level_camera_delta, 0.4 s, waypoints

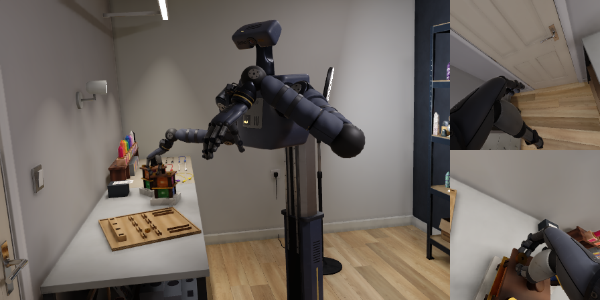R -401 446 2196, -2 100 0, -97 -2 22, 20, tips 15 29 125, 24 64 125, 6 64 126, -10 41 66, -22 40 59. L -14 189 1163, 0 100 0, 84 0 54, 96, tips 15 12 123, 21 -106 124, 4 -106 125, -13 -107 122, -28 -104 102. Base. Camera 625, -1 16 99, 100 6 0

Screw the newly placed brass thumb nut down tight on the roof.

R501501500500507500482t502518494i498492498m499491496r500500497l501500498 L500500500
